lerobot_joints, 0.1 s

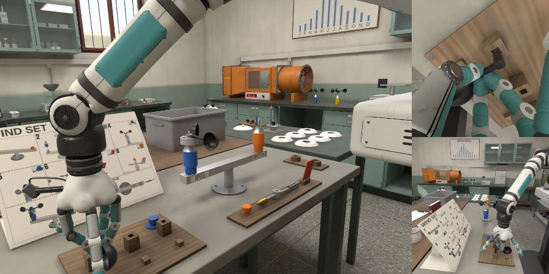R joints -50 63 69 0 47 135, 487 507 72, 0 0 -100, 8 -100 0, 2, tips 0 -8 147, 102 -33 138, 6 8 147, -6 8 147, -103 -33 138. Torso joints 796. Base. Camera -9 616 380, 77 -60 -22, -62 -79 -3
{"j1.pos": -49.8, "j2.pos": 63.1, "j3.pos": 69.1, "j4.pos": 0.1, "j5.pos": 47.4, "j6.pos": 135.1, "grip.pos": 2, "thumb_x.pos": 0.0, "thumb_y.pos": -7.9, "thumb_z.pos": 146.8, "index_x.pos": 102.1, "index_y.pos": -33.4, "index_z.pos": 138.3, "middle_x.pos": 6.0, "middle_y.pos": 8.0, "middle_z.pos": 146.7, "ring_x.pos": -5.5, "ring_y.pos": 8.0, "ring_z.pos": 147.2, "little_x.pos": -102.7, "little_y.pos": -33.4, "little_z.pos": 137.6, "t1.pos": 795.6, "forward.pos": 0.0, "left.pos": 0.0, "turn_left.pos": 0.0}

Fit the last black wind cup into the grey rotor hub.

{"j1.pos": -48.8, "j2.pos": 57.7, "j3.pos": 72.4, "j4.pos": 0.1, "j5.pos": 49.3, "j6.pos": 124.9, "grip.pos": 7, "thumb_x.pos": 0.0, "thumb_y.pos": 15.9, "thumb_z.pos": 129.8, "index_x.pos": 98.0, "index_y.pos": -31.9, "index_z.pos": 141.1, "middle_x.pos": -6.6, "middle_y.pos": -9.8, "middle_z.pos": 131.9, "ring_x.pos": 8.2, "ring_y.pos": -10.8, "ring_z.pos": 131.7, "little_x.pos": -96.7, "little_y.pos": -31.4, "little_z.pos": 141.5, "t1.pos": 795.7, "forward.pos": 0.2, "left.pos": 0.0, "turn_left.pos": 0.0}
